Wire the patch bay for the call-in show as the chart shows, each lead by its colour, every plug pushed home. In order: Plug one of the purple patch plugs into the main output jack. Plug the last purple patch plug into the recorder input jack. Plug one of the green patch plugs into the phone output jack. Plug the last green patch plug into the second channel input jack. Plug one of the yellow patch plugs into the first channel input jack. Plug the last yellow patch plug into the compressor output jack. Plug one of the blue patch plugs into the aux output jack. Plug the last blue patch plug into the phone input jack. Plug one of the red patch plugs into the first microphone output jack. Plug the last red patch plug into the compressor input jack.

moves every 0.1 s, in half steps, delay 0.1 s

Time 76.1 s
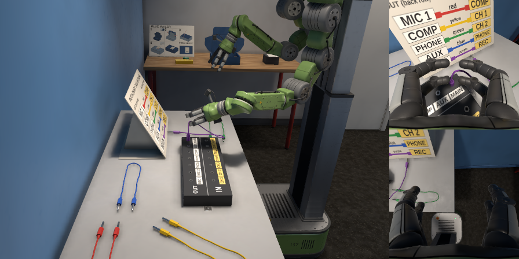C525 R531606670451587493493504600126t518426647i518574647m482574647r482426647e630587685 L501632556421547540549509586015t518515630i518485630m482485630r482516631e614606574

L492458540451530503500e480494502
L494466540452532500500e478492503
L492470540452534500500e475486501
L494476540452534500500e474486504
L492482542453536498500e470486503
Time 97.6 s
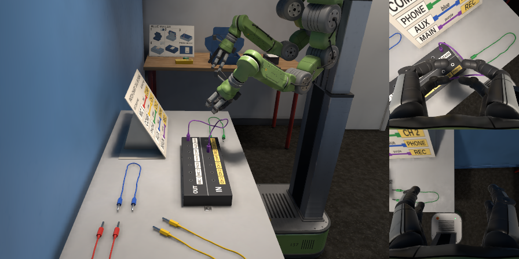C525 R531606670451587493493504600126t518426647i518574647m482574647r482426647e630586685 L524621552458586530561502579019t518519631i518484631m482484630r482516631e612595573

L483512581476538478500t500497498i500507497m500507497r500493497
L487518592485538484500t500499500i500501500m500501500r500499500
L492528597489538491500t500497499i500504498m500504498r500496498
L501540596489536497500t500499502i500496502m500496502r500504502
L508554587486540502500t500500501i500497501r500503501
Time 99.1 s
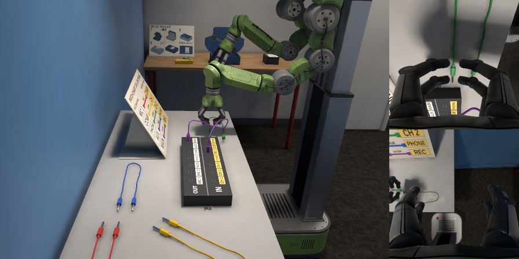C525 R531606670451587493493505600126t518426647i518574647m482574647r482426647e630586685 L526655591500600500600500500015t518516631i518485630m482484631r482515630e603601587

L500498500
hold
hold
hold
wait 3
L502520499
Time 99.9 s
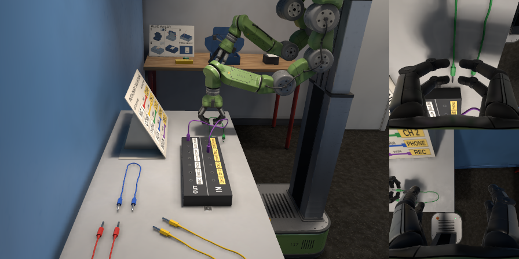C525 R531606670451587493493505600126t518426647i518574647m482574647r482426647e630586685 L526655591500600500600500500015t518516631i518485630m482484631r482515630e602602587

L500540500
L500554500500502500500
L500554500
L502546499
L502532499
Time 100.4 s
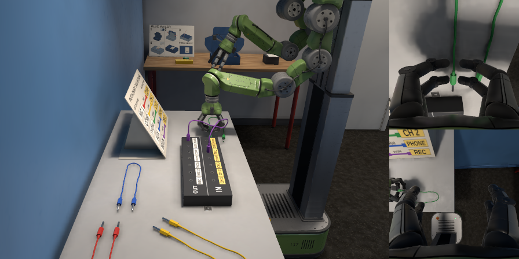C525 R531606670451587493493505600126t518426647i518574647m482574647r482426647e630586685 L525666590501600500600499499015t518516631i518485630m482484631r482515630e602604587

L502518499
L502510499
hold
hold
hold
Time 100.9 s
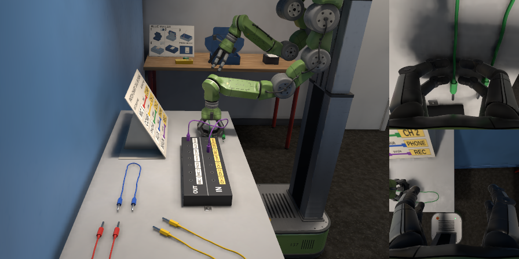C525 R532606670451587493493505600126t518426647i518574647m482574647r482426647e630586685 L525671590500600500600500499015t518516630i518485630m482485630r482515630e602605587

Lt500494500i500505500m500505500r500495500
hold
hold
Lt500497500i500505500m500505500r500495500
Lt500497500i500505500
Lt500497500m500499500r500501500
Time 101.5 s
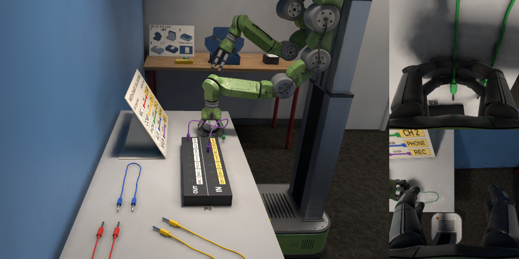C525 R531606670451587493493505600126t518426647i518574647m482574647r482426647e630586685 L525671590500600500600500499004t518509630i518490630m482489630r482511630e602606587

Lt500496500i500505500m500499500r500501500
Lt500496500i500505500
Lt500495500i500506500
Lt500497497i500506496m500506497r500494497
Lt500492494i500512492m500512494r500488494
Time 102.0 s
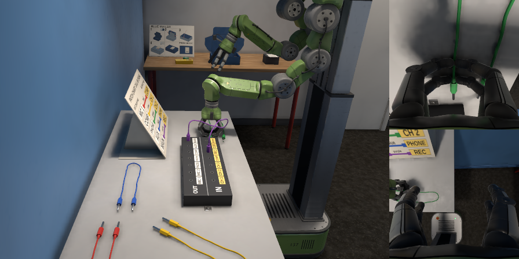C525 R532606671451587493493505600126t518426647i518574647m482574647r482426647e630586685 L525670590500600500600500499000t518507632i518492632m482489631r482511631e602605587

Lt500489491i500517487m500516490r500484490
L503498501i500517489m500515491
L504490501t500490493r500486492
L502478499t500491494i500514491m500512493r500489493
L502464499t500494496i500509494m500508496r500493496
